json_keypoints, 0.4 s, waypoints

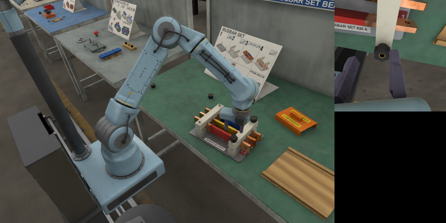R 467 -258 136, 0 0 -100, 46 -89 0, 48. Camera -119 -666 824, 42 65 -63, 78 -62 -12
{"arm": {"points": [467.0, -257.8, 256.4, 451.3, -228.2, 136.3, 482.2, -288.4, 136.5]}}

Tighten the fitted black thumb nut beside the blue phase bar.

{"arm": {"points": [491.4, -251.4, 256.4, 459.7, -238.8, 136.5, 522.1, -265.1, 136.3]}}
